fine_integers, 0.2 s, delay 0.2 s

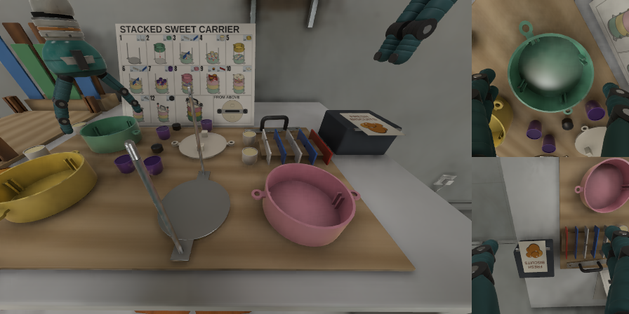R 404 -249 224, 0 0 -100, 0 100 0, 126, tips 0 -75 146, 12 74 147, -12 74 147. L 558 316 82, -1 1 -100, 76 -65 -1, 126, tips 0 75 145, 12 -74 147, -12 -74 147. Base. Head 0 37. Camera 195 0 231, 80 0 -60, 0 -100 0
40354,-24869,22358,-6,31393,-20,12610,0,-7491,14558,1152,7365,14673,-1152,7365,14673,55828,31592,8166,-28421,-13201,54,12610,0,7514,14545,1151,-7403,14656,-1151,-7403,14656,0,0,0,-9,6492

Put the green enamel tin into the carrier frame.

40389,-24854,22405,-8,31389,-20,12610,0,-7487,14560,1151,7360,14675,-1152,7360,14675,55773,31517,5693,-28428,-13198,35,12610,0,7514,14545,1152,-7403,14656,-1152,-7404,14656,-13,0,1,-9,6488
